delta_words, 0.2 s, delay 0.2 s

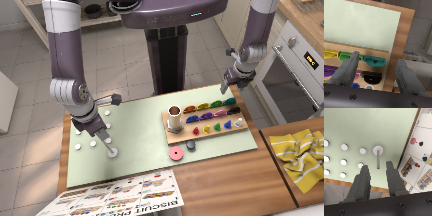R -232 569 270, 1 100 0, 56 0 -83, 32. L 250 659 493, -2 99 12, 98 0 18, 69. Base. Camera 776, -5 85 53, 100 6 0

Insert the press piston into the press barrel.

R left 15 down 17 near 6 ccw 8 L right 0 B500500500
